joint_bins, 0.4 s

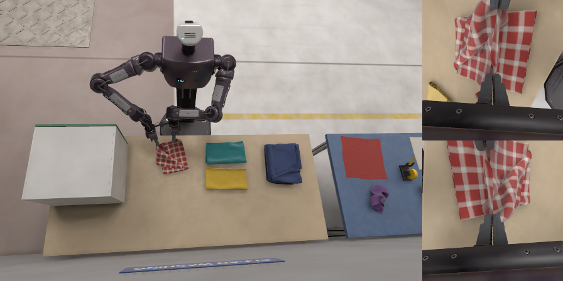R joints 63 69 -119 116 -4 -27 0, 398 -209 931, 47 28 -84, 82 21 53, 2. L joints 68 -11 -118 86 -70 -53 114, 368 -96 931, 55 -2 -84, -82 -22 -53, 2. Torso joints 916. Base. Camera 987 -37 2686, -33 11 -94, 4 99 10

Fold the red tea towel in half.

128 128 127 128 128 128 128 1 128 128 127 128 129 128 128 0 135 128 128 128
